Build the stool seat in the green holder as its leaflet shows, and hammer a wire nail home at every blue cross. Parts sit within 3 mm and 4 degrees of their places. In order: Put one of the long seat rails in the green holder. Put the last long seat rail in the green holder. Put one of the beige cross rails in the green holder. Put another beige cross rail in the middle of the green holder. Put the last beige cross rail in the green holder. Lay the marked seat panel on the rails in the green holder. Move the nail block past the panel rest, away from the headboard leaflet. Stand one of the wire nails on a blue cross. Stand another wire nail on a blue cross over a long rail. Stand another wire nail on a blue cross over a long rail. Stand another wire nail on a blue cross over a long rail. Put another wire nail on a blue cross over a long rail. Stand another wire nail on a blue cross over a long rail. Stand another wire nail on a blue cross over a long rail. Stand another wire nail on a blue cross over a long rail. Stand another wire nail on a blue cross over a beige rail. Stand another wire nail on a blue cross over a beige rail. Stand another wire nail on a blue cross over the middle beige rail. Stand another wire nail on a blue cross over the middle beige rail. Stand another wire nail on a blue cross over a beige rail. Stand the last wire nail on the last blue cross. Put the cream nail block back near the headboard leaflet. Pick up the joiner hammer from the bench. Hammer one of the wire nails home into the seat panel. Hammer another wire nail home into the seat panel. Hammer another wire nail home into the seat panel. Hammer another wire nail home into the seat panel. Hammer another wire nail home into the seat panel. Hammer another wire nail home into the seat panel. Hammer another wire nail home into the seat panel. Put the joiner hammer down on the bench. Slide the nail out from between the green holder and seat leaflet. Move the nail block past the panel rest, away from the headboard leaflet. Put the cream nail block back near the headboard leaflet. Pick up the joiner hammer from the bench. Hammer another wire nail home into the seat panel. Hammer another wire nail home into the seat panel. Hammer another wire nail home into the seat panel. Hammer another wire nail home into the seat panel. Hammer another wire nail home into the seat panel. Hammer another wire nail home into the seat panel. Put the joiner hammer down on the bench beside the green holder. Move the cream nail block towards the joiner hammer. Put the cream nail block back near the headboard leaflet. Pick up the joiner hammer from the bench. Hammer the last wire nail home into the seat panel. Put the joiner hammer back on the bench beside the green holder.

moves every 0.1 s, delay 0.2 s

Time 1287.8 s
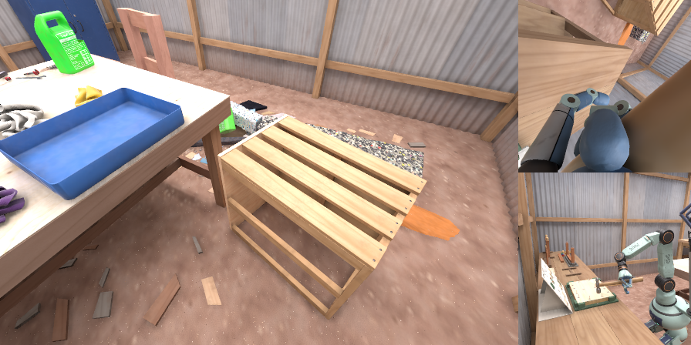C545 R568587164549567556547426548025t500499636i485490578m537479556e482505183 E620545

B499505501
B499505500
Ri530524442 B499505500
B499505500
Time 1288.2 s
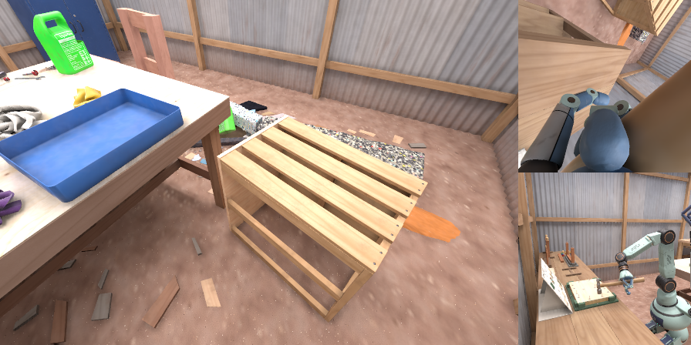C545 R568587165549567556547426548025t500499636i485490578m537479556e482505183 E620545

B499505500
B499505500
B499504500
B499504500
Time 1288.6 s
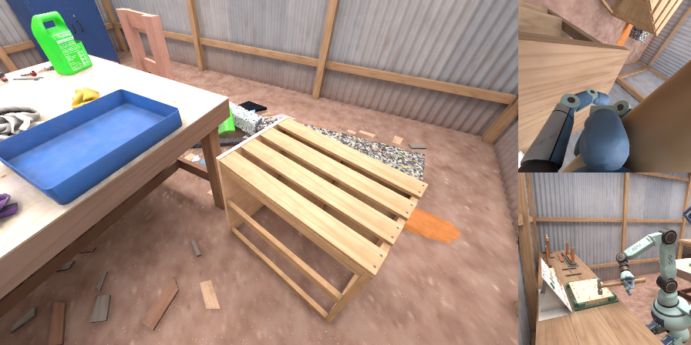C545 R568587164549567556547426548025t500499636i485490578m537479556e482505183 E620545

B499504500
B499504500
B499504500
B499503500
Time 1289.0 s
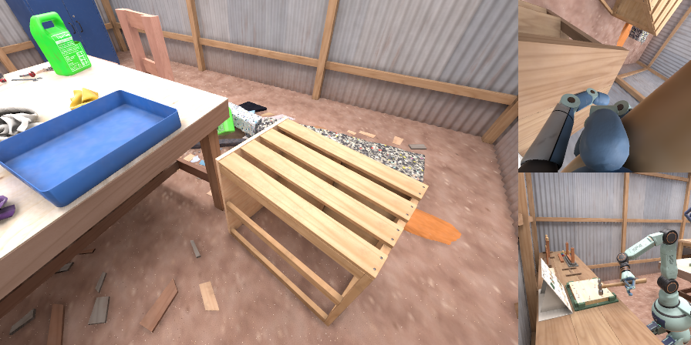C545 R568587164549567556547426548025t500499636i485490578m537479556e482505183 E620545

B499503500
B500503500
hold
B500502500
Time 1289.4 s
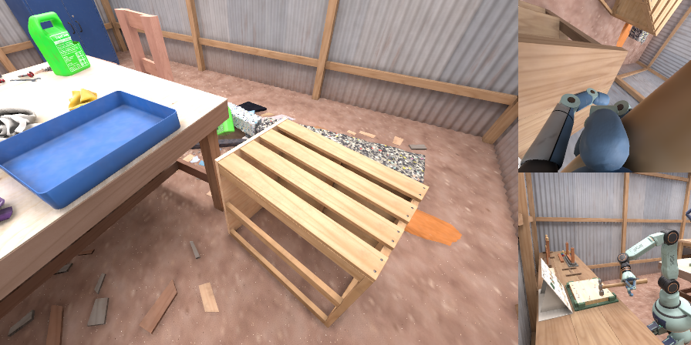C545 R568587164549567556547426548025t500499636i485490578m537479556e482505183 E620545

hold
B499501500
B499501500
hold
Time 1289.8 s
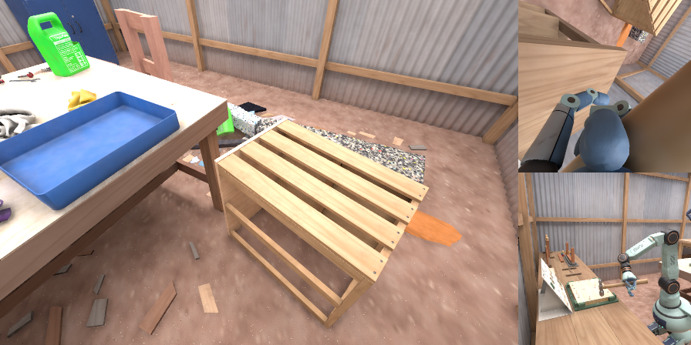C545 R568587165549567556547426548025t500499636i485490578m537479556e482505183 E620545

hold
B500501500
B500502500
B500503500
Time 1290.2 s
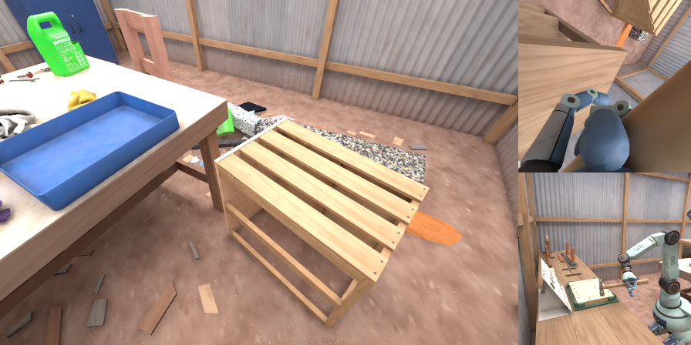C545 R568587164549567556547426548025t500499636i485490578m537479556e482505183 E620545

B499504501
B499506501
B499507500
B501498500
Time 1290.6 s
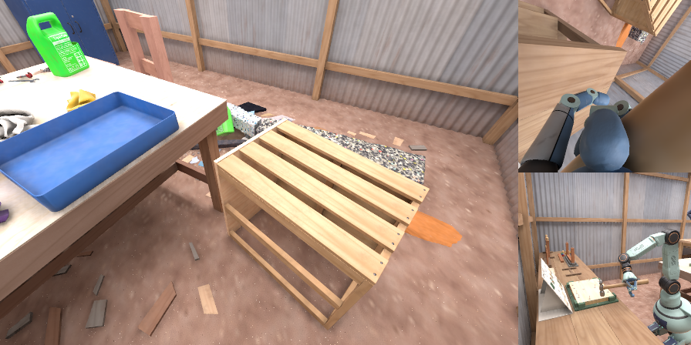C545 R568587165549567556547426548025t500499636i485490578m537479556e482505183 E620545

B503492500
B504490500
hold
hold
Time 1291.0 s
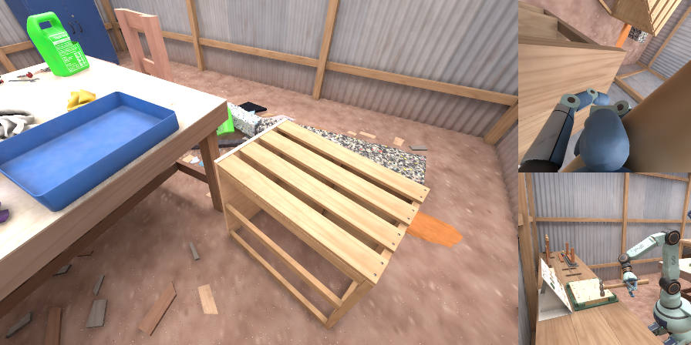C545 R568587164549567556547426548025t500499636i485490578m537479556e482505182 E620545

hold
hold
hold
hold
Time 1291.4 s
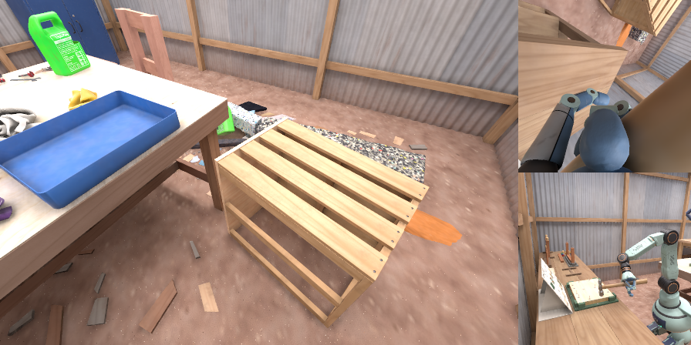C545 R568587164549567556547426547025t500499636i485490578m537479556e482505182 E620545

hold
hold
hold
hold
hold
Ri530523443m442528463
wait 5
E498501
E483515
Ri531523444 E456542
E427569
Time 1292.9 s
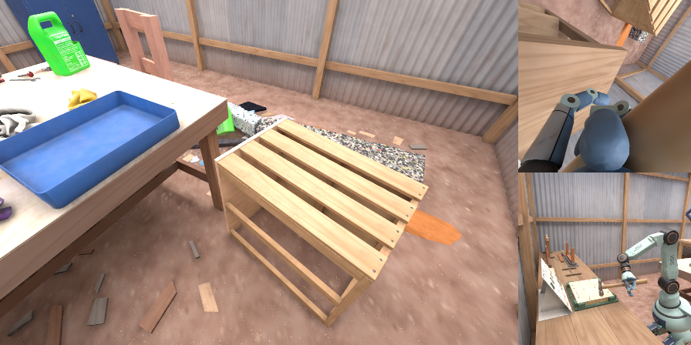C545 R569587165548567557547426548025t500499636i485490578m537479556e482505183 E620545

E412584
E420576
E447551
Rm442528462
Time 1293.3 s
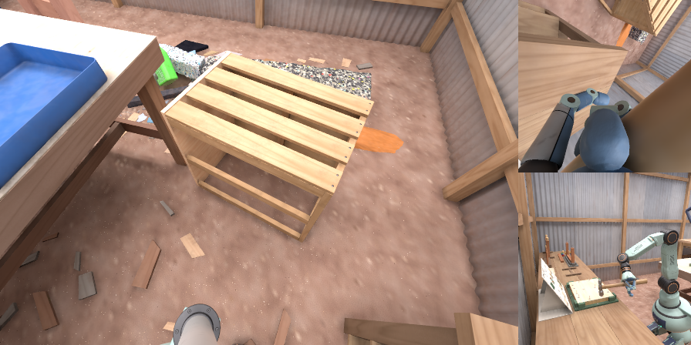C561 R585582192530567568531426559025t500499636i485490578m537479556e497501184 E603561

hold
hold
hold
hold
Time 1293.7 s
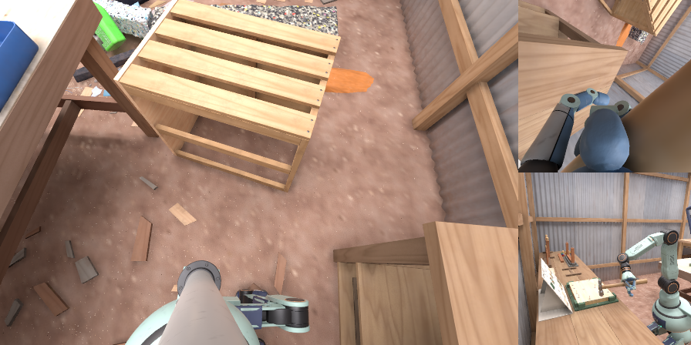C568 R590580207521567571523426563025t500499636i485490578m537479556e504499187 E595569

hold
E498500
E486500
E462500
Ri531523445 E431500
E401500
E375500
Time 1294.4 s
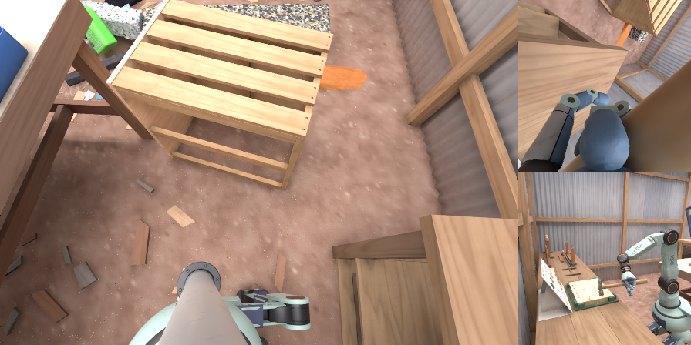C569 R592580212517567573519426564025t500499636i485490578m537479556e506499187 E592569

Rm441528461 E355500
E344500
E342500
E351500
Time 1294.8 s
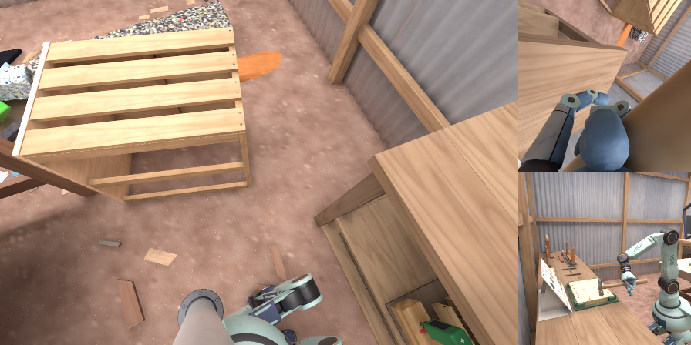C569 R593580258480567572487426566025t500499636i485490578m537479556e530499196 E564569

E367500
E391500
E422500
Rm441529461 E455500
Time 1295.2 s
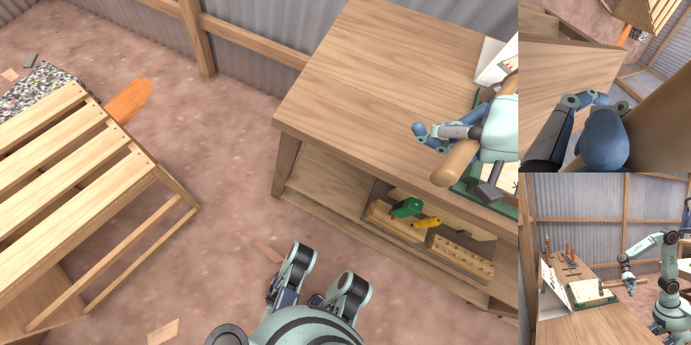C569 R562580311440567545449426544025t500499636i485490578m537479556e550499223 E526569

hold
hold
Ri532523446
hold
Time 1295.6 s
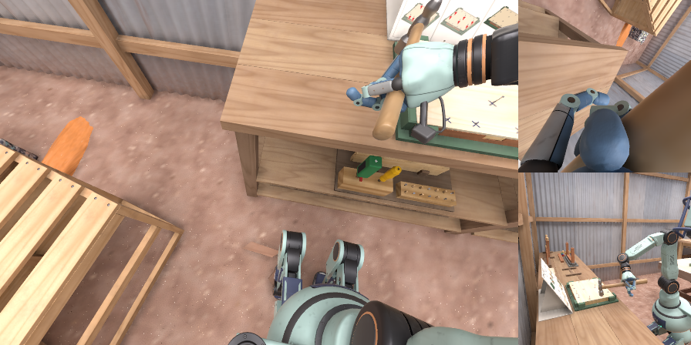C569 R540580325431567527440426529025t500499636i485490578m537479556e552499237 E510569

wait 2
Rm441529460 E497497
E480484
E450462
E416437
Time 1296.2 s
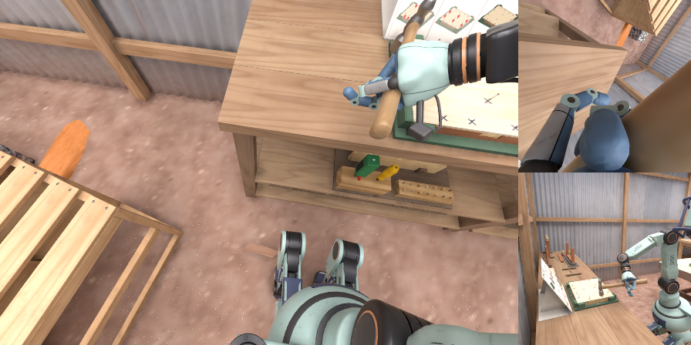C568 R539581325430567526439426528025t500499636i485490578m537479556e552499238 E510568

Ri532524446 E388416
E374404
Rm440529460 E376406
E393419
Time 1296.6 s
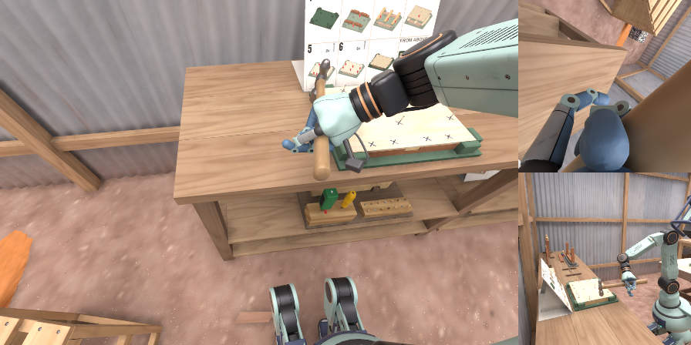C556 R512584329426567505434426509025t500499636i485490578m537479556e550502249 E493556

Ri532524447 E425444
hold
hold
hold
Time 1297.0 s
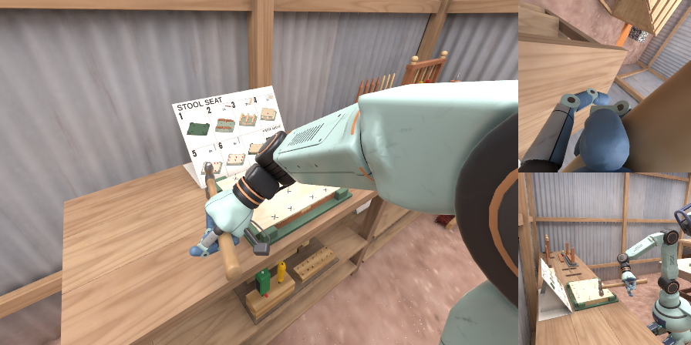C534 R464591317433567468438426475025t500499636i485490578m537479556e537509265 E464534

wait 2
Rm440529459
hold
R501500505i532524446m441529460
R501501513503502500500i531524446m441529461
R500503523503503500500i531524445
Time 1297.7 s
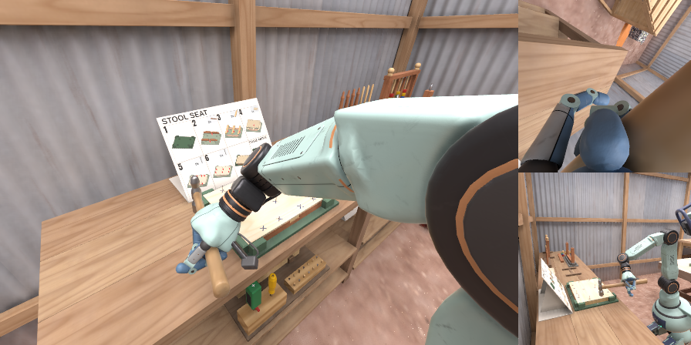C532 R461591315434567465439426473025t500499636i485490578m537479556e535510266 E462532

R500505532503504500500m442529462
R501508538503505500500i530525444
R501509542503505500500
R501508544504505500500m443528463
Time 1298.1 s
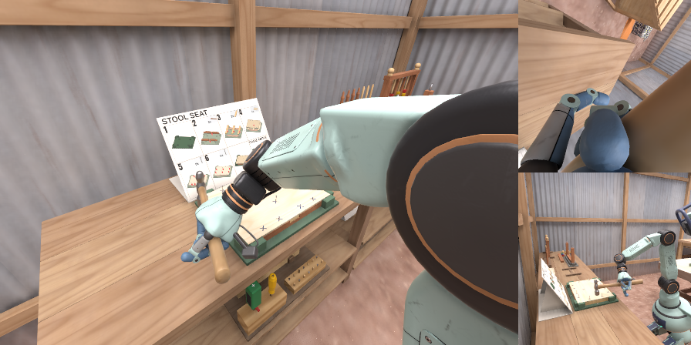C532 R461593324433567468438426475025t500499636i485490578m537479556e532511272 E462532

R501509545504506500500
R501508542504506501500i529525443
R501507538504506500500m443528464
R501506531504505500500
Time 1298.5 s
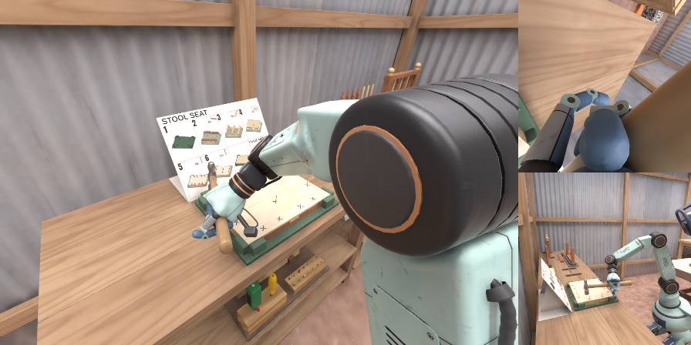C532 R461598343431567474436426479025t500499636i485490578m537479556e528516286 E462532

R500506522
R500504512503502500500
hold
R501499500
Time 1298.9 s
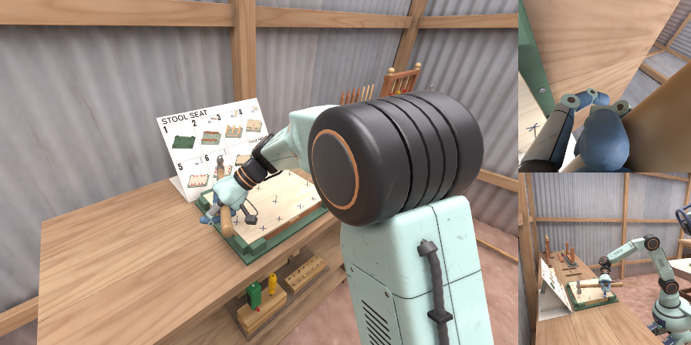C532 R461601357429567479436426482025t500499636i485490578m537479556e526520295 E462532

hold
R500499500503500499500
hold
hold
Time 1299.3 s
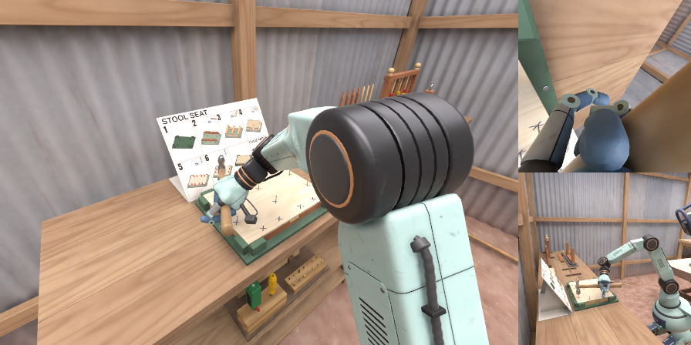C532 R461602358428567480436426482025t500499636i485490578m537479556e526521296 E462532

hold
R514457493517493500500
R523433488528488500500
R504505495510499499500
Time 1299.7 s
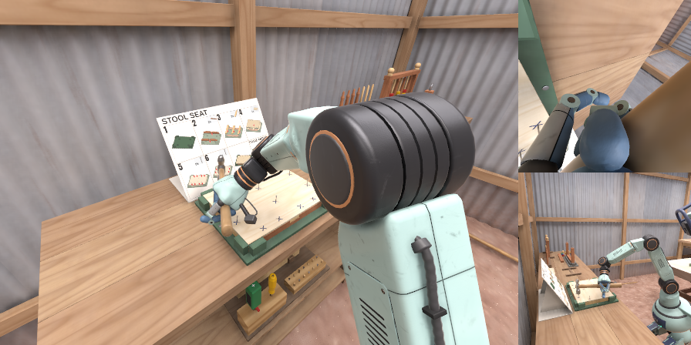C532 R462600358429568481435426480025t500499636i485489578m537479556e526521295 E462532

R479586508486510498500
R493524506496502499500
R519429492517491500500
R507479494506499500500i529524442
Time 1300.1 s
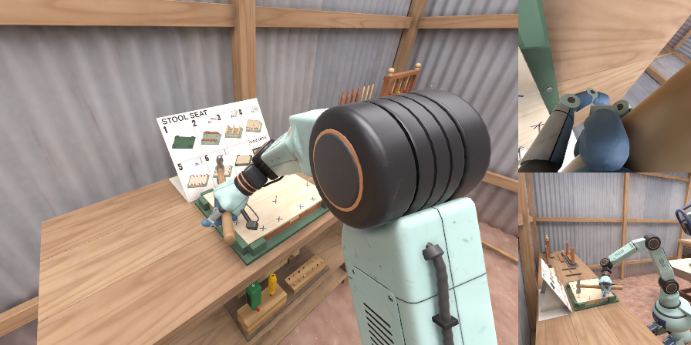C532 R462607357430569484435428475025t500499636i485490578m537479556e527519292 E462532

R481574508486510499500
R492524507496502499500
R519427492517490500500
R508479493505498500500
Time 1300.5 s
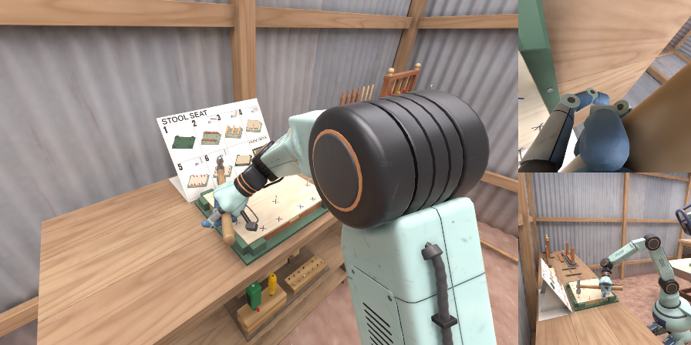C532 R461608357429569485435428475025t500499636i485490578m537479556e527519292 E462532

R482575507485510499500
R492523507495502500500
R519426493517490500500
R507478494505498500500
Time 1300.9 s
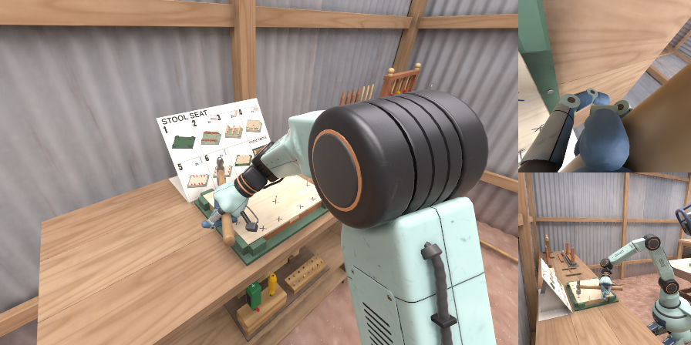C532 R461608357429569485435428475025t500499636i485490578m537479556e527519292 E462532

R482573507485510498500
R493522506496502499500
R519424492517490501500
R507478494504498500500
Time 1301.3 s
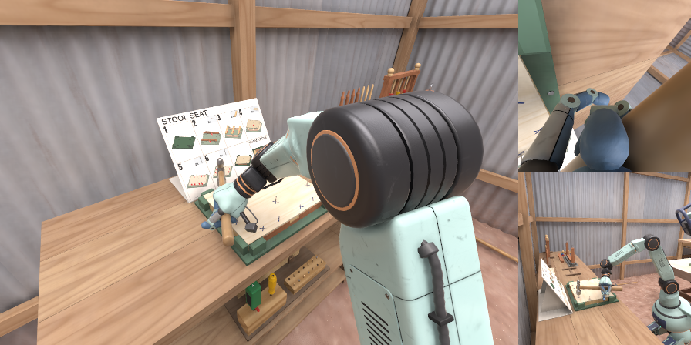C532 R461608357430570485434429475025t500499636i485490578m537479556e527520292 E462532

R482575508484509498500
R493521507496501500500
R520424493518490501500
R507478493503498500500
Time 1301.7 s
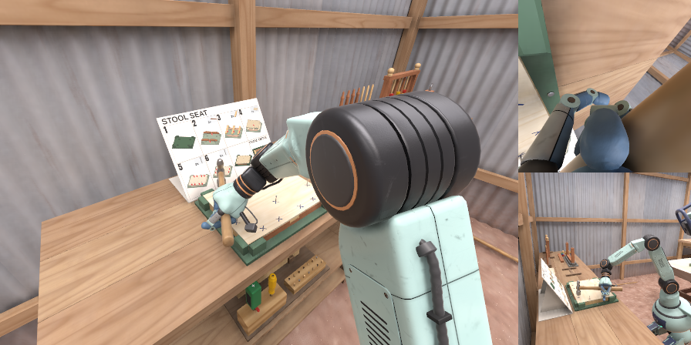C532 R461609358430570485435429475025t500499636i485490578m537478557e527520293 E462532

R481578508482510499500
R485553512488506500500
R507467501507496501500
R508465497
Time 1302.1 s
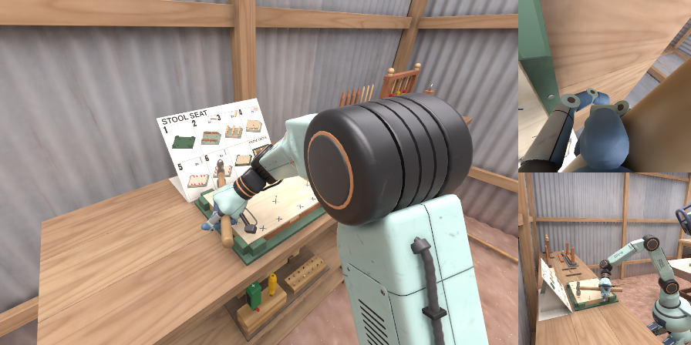C532 R461608358429569484435428476025t500499636i485490578m537479556e526521295 E462532

R500497502499499500500
R496512503497501500500
R498508501498501500500
R500502500
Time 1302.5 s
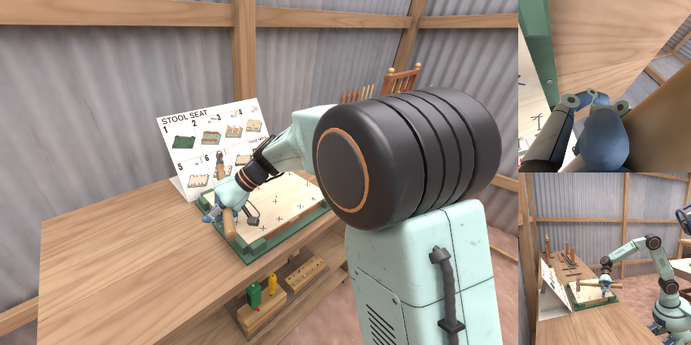C532 R462603358429569485436428472026t500499636i485490578m537478556e527519292 E462532

hold
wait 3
R500499500503500500500
hold
hold
